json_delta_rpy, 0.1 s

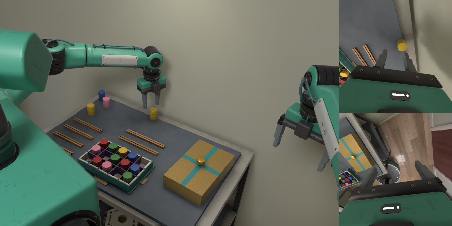R 647 -301 315, 0 0 -100, 0 -100 0, 110. L 742 338 103, -1 0 -100, 97 -24 -1, 46. Base. Camera -39 -472 858, 61 55 -58, 70 -72 5

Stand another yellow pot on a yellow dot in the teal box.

{"left": {"position": {"x": 3.7, "y": 1.8, "z": -4.8}}}
